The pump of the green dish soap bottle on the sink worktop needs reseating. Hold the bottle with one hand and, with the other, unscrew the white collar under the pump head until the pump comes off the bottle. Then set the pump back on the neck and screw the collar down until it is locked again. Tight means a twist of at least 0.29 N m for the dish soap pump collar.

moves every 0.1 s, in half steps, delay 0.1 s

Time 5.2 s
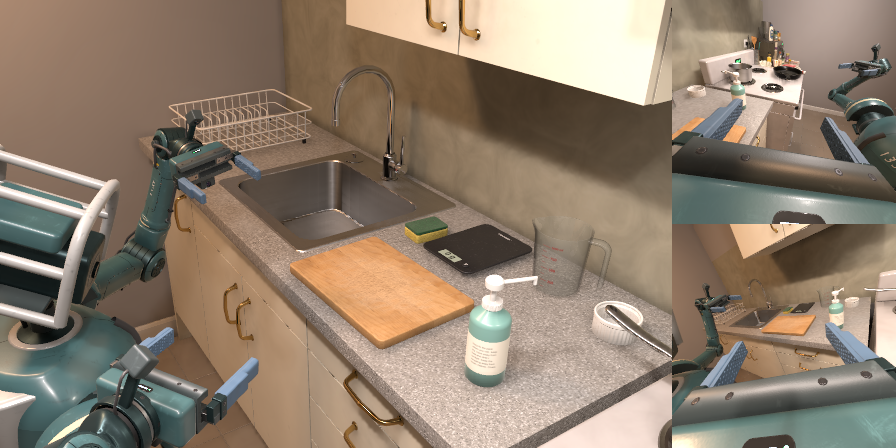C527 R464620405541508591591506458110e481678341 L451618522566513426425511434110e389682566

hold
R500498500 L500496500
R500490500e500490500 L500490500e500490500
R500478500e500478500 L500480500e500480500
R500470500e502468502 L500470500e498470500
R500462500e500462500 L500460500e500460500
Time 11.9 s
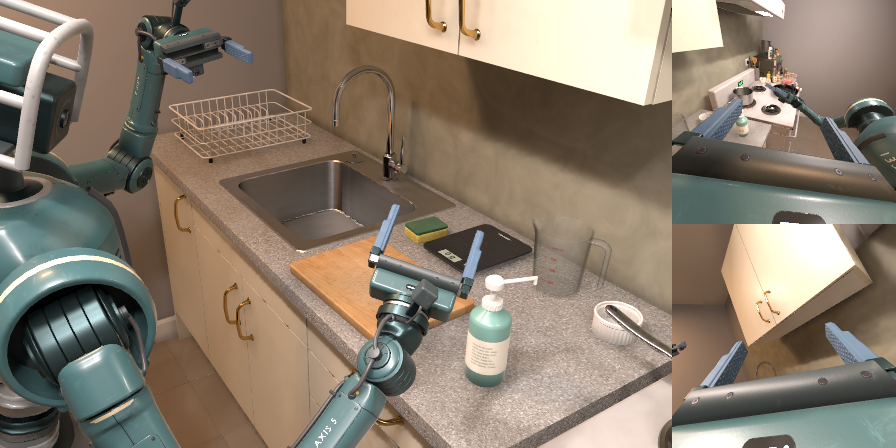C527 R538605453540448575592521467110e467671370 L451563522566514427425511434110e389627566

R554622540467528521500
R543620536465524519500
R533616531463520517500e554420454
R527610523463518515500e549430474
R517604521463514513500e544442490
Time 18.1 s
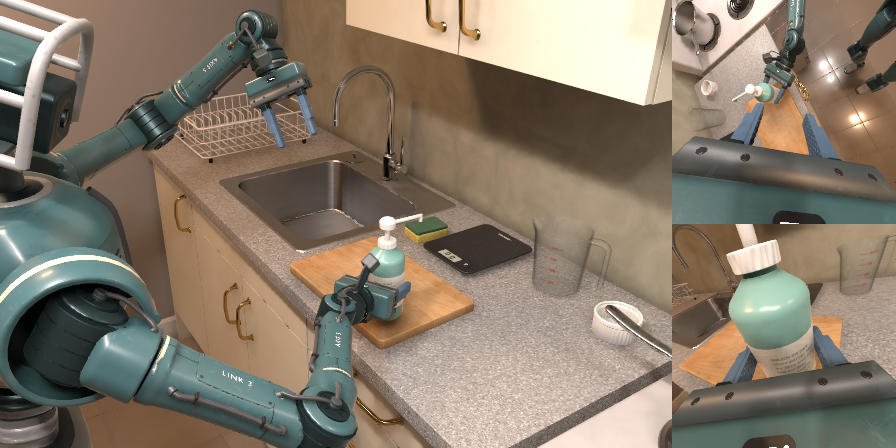C527 R523672525547522585588500452069e494650402 L484602533532587463410540518056e406601561

R430498559500486500500 L553576522547542518500e558458450
R438498552500488500500 L547568520541538518500e560472446
R448496544500490500500 L541558518533534517500
R459498534500492500500 L533548513523528515500
R467496527502494500500 L526536509518522513500
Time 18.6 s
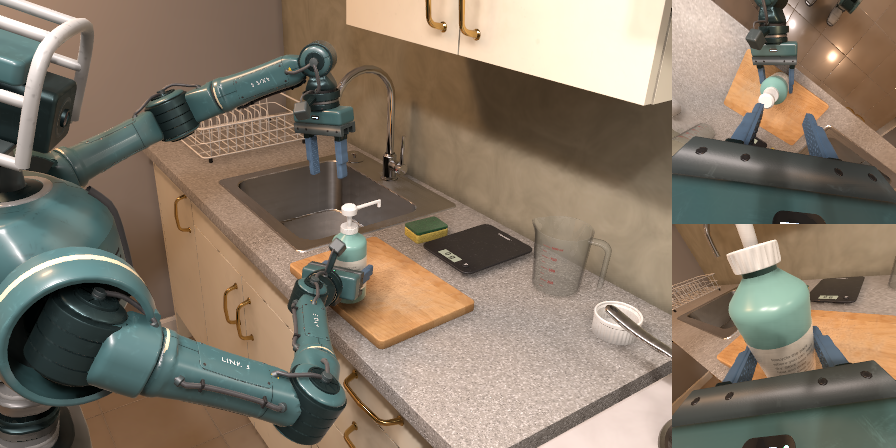C527 R506672540537523590593500462069e491651415 L497620539506600492421510560056e422592547

R477496517 L516524505514514509500
R486496509500498500500 L510514502508508504500
R494498504
hold
L500500498
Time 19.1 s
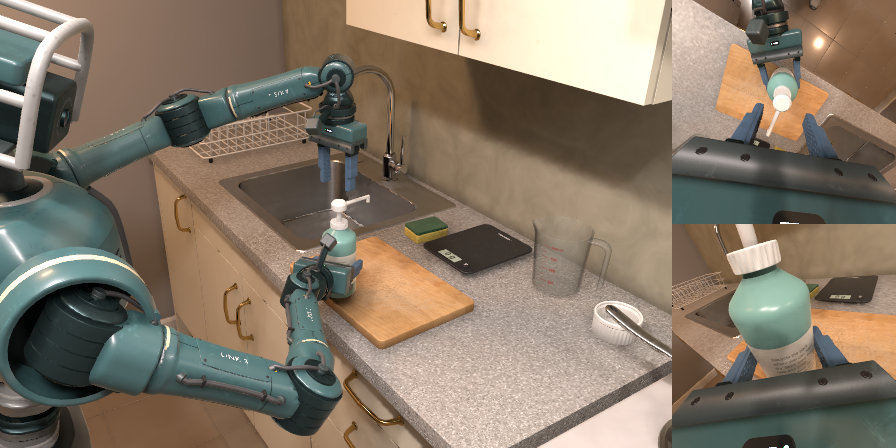C527 R502672543535523591593500465069e489651419 L500625540500600500427500568056e429592539

hold
hold
hold
L502514498
L502532498
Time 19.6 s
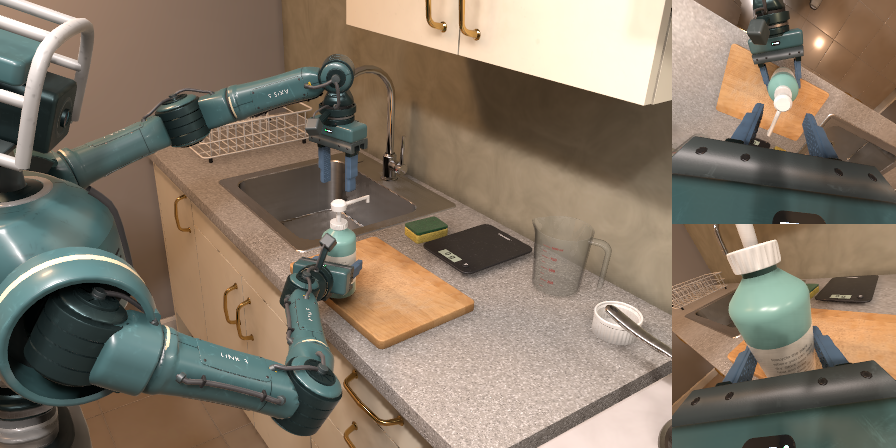C527 R502672543535523591593500465069e489651419 L500626540500600500426500568056e428592540

L502554500
L502570500
L500572500
L500566498
L498546500
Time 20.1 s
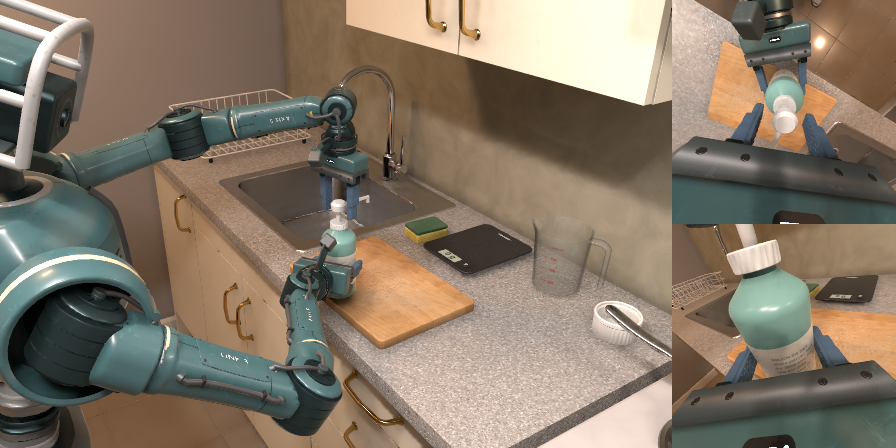C527 R502672543535523591593500465069e489651419 L501642540500600500426500568056e428600543

L498528500
L500514500
hold
hold
hold
